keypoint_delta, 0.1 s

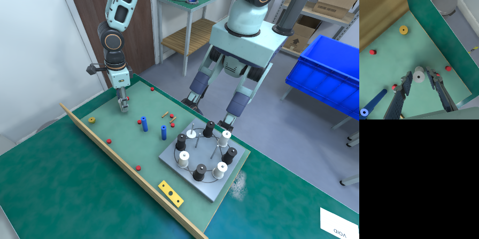R -214 533 475, -9 100 -5, -48 0 88, 45. Base. Camera 589, 5 80 60, 100 -6 0

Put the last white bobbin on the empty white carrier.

R500500500481500535519500465 B500500500
